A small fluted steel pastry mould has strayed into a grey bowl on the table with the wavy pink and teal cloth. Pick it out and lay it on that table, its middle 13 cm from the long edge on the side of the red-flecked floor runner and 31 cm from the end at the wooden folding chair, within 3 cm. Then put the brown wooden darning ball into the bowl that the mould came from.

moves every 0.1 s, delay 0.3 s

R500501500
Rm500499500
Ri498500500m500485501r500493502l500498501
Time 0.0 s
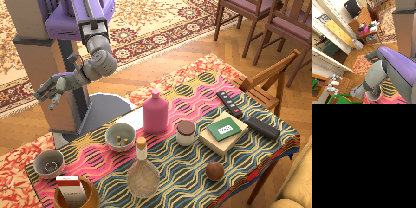C546 R412658410443541429432525569093t515490622i521603619m504605623r487605619l472601598e453632451

Ri496500500m500461494r500464501l501481507
Ri495500500m501442477r501442485l504457503
Rm502449466r503439464l509440482
Rm502470471r504462462l509452467
Rm501489484r503484472l507474470
Rm501497493r501497489l503492484
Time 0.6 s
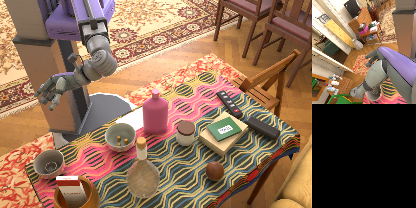C546 R412658410443541429432525569080t515490622i518603619m504566617r487570620l473582605e453632451

Rr500498494l502498495
R500504500504497500500t500504500i499497501r500499497l501500498
R499509498509492499500t500508500i499494502
R497512496513489499500t500510500i499491503
R497513495515488499500t500511500i500490503
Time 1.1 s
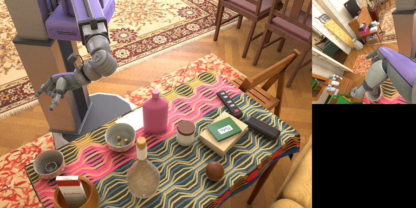C546 R412658410443541429432525569064t515490622i516603619m506536587r491532580l482532572e453632451

R497514494515488499500t500511500i500490502
R497514494514488499500t500511500i500489502
R497514495514488499500t500510500i500489501
R497514495514487500500t500507500i500494501
R497514494514487500500t500506500i500496500
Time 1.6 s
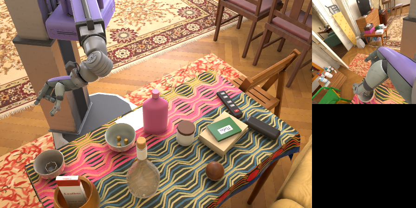C546 R411664408457557431421512560045t515504622i515591622m507536587r491532579l482532571e449633451

R497514494514487500500t500504500i500495500
R497515494514487500500t500504500i500497500
R497516494514487500500t500499500i500497500
R497516494513487499500t500501500
R497515494513486500500t500498500
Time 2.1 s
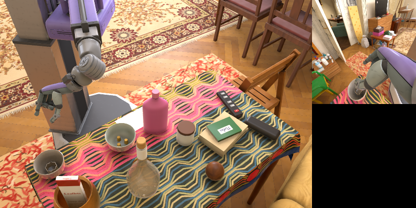C546 R410672405471574439409500542027t515516622i515580623m507536587r491532579l482532571e444635450

R497515494513486500500t500507498i500491499m500499498r500499497l501500499
R497516493513486500500t500500499i499500500m499500500r500500499l501500500
R498517493512486500500t500502500i500498500
R497517494512486501500t500498501i500505500m500501501l500500501
R497517494512485500500
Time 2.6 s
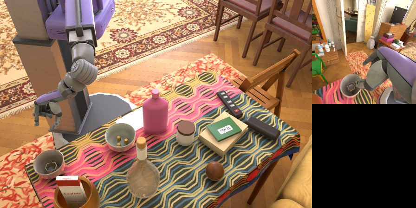C546 R408680402484587454402492518023t515517622i515575623m507536586r491531579l482532571e439638448

R497516493512485500500
R497516493512485500500i500501500
R498516493512486501500
R498517493512486501500
R498517493512486501500
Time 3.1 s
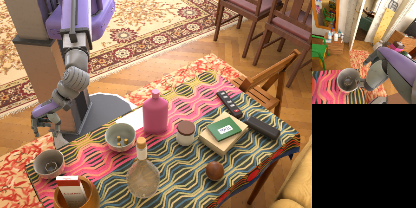C546 R407689399494596471401491491024t515518622i515577623m506537587r491532578l482532570e434641444

R498517493513486500500
R498517493513486500500
R498517493513486500500
R498517493512486501500
R498516493512486501500
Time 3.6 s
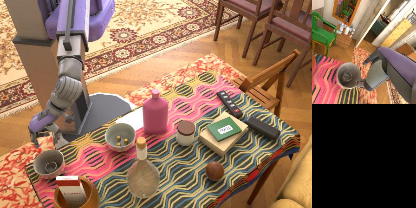C546 R406697396497600492407495465024t515518622i515577623m506537587r491532578l482532570e430645438

R499517494513486500500
R499513495510490500500
R500506498505495500500
R500501500
hold
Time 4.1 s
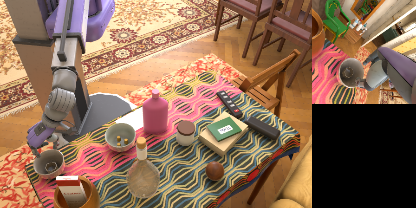C546 R405706393496599514418505442024t515518622i515577623m506537587r491532578l482532570e426649429

hold
R497513499499500500500
R495526497
R495531497
R498529499
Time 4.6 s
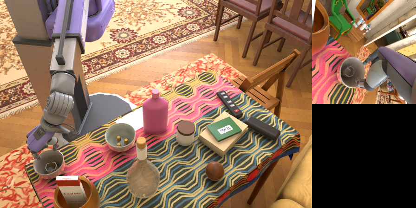C546 R405707392495598518421507439024t515518622i515577623m506537587r491532578l482532570e426650427

R500526500
R501524501
R501520501
R501517501
R501513500
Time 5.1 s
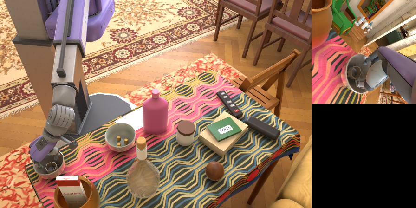C546 R403722391495598518421507439024t515518622i515577623m506537587r491532578l482532570e424662426

R500511500
R500506501
hold
hold
Rt500504500i500497500
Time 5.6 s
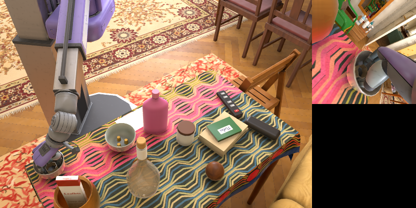C546 R403729391495598518421507439024t515518622i515577623m506537587r491532578l482532570e424669426

R500501500t500505500i500495500
Rt500505500
Rt500505500i500497500
Rt500504500i500497500
Rt500504500
Rt500502499i500498500m500499500
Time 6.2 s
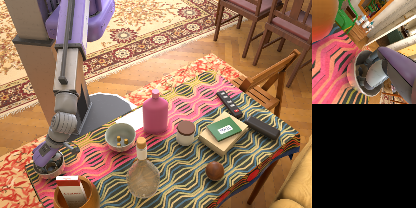C546 R403729391495598518421507439017t515523622i515572623m506537587r491532578l482532570e424669426

Rt500507498i500494499m500498496r500499496l501500497
Rl502499496
Rt501508498i501492499m500498496r500499496
R501497501m500498496r500499496l502499496
R501490501m500498496r500499496l501499496
R501479500m500499496r500499496
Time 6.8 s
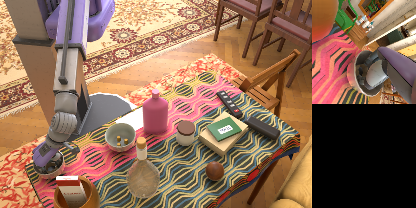C546 R403729391495598518421507439013t515525622i515571623m506535584r491531576l482532568e424669426

R500468500m500499496r500499496l501500497
R500462501m500499496r500499496
R500461501m500499496r500499496l501500498
R501471500
R501485500m500500497r500500496l500501499
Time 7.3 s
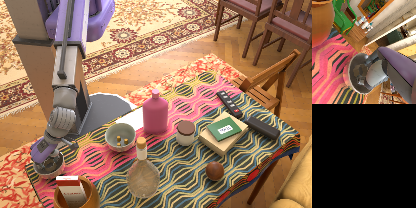C546 R403721391495598518421507439011t515525622i516571623m507533578r492529571l483530562e424662426

hold
hold
hold
R500501501
hold
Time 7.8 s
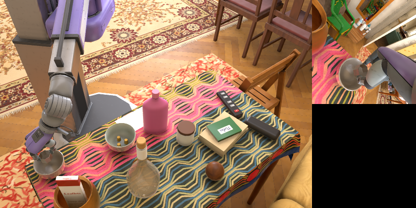C546 R403709391495598518421507439011t515525622i516571623m507532573r492529567l483531559e424652427

R500502501
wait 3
R504494505494504501500
R509488509489508502500
R517486517486510503500
R525488523486511503500
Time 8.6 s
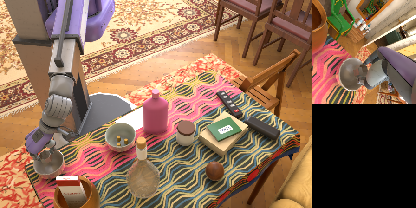C546 R403709391495598517421507439011t515525622i516571623m507532573r492529567l483531559e424652427

R534490530486512503500
R539491534487512503500
R543492536488511503500
R544492536489511503500
R544492536491510503500
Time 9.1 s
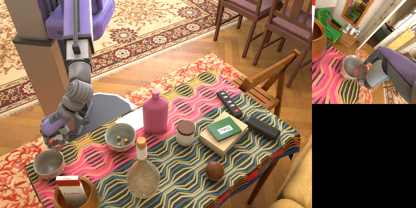C546 R415702401491599494411489456011t515525622i516571623m507532573r492529567l483531559e436650442

R544493536492510503500
R544494536494509503500
R543495536495508503500
R542496538497507502500
R541497539498506501500
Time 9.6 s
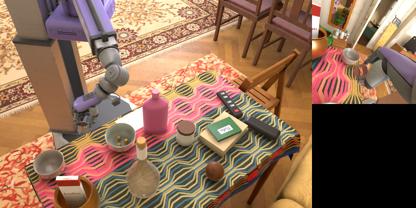C546 R437698419483596478406477476011t515525622i516571623m507532573r492529567l483531559e458650461

R540498539499505501500
R539498540500503500500
R538500540
R539501541
R540503540503500499500
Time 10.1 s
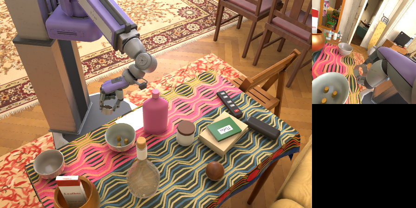C546 R457695439477594474405473487011t515525622i516571623m507532573r492529567l483531559e478650476

R540505538504498498500
R542508535505496497500
R543510533505494496500
R545512530506492495500
R546515527508490495500
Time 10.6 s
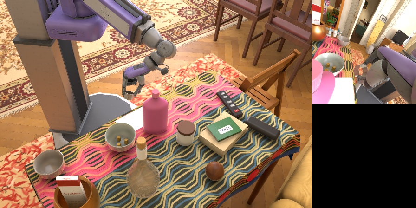C546 R477695459478594475404474486011t515525622i516571623m507532573r492529567l483531559e493650492

R548517522509488495500
R550519519510488495500
R550520515510487496500
R551521511511487497500
R551522508512486497500
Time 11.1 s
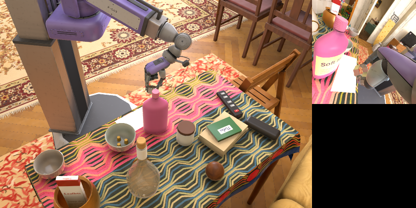C546 R500702473488598482407483468011t515525622i516571623m507532573r492529567l483531559e508652504

R550523505513486498500
R544524503514486499500
R538524500515486499500
R527524499514486499500
R517522498512488499500
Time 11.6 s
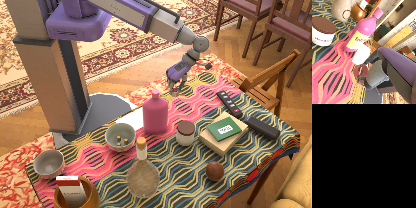C546 R526713479494600499416494446011t515525622i516571623m507532573r492529567l483531559e526657506

R507514499507493499500
hold
R499501500500499500500
hold
hold
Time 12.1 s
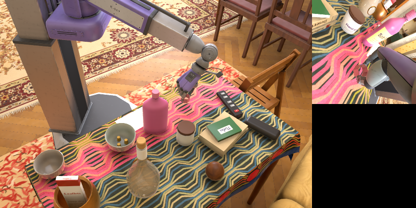C546 R536722479493598517427506431011t515525622i516571623m507532573r492529567l483531559e535663501

R500509500
R500517499
R500519499
R499515500
R499510500
